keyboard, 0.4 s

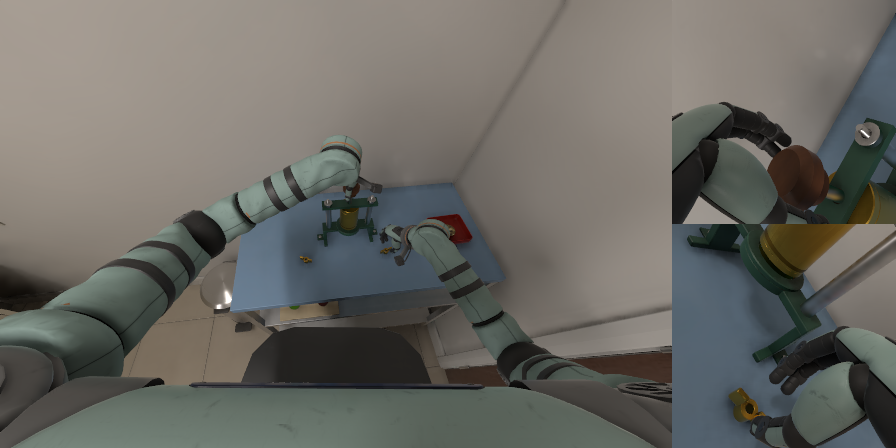R 169 634 353, 0 100 0, -45 1 89, 29, tips 13 19 104, 20 60 105, 5 61 105. L 40 441 424, -1 100 6, -23 6 -97, 62, tips 13 -2 104, 20 -77 105, 6 -76 105. Base. Camera 684, 0 82 57, 100 0 0

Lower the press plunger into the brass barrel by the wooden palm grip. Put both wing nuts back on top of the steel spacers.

R> f1 L> a31 r24 s22 x27 thumb 0 -15 0 index 0 14 0 middle 0 14 0
